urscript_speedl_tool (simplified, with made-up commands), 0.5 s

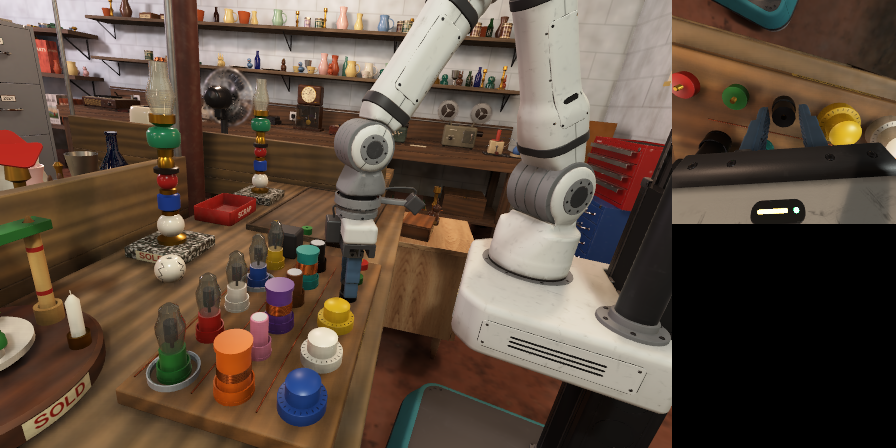R 47 286 501, 1 100 0, 10 0 -100, 34. Camera 340, 3 35 94, 100 -9 0

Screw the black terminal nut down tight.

speedl(in_tool([0.000, 0.000, 0.001, 0.00, 0.00, -0.01]), a=5)
rq_move(254)
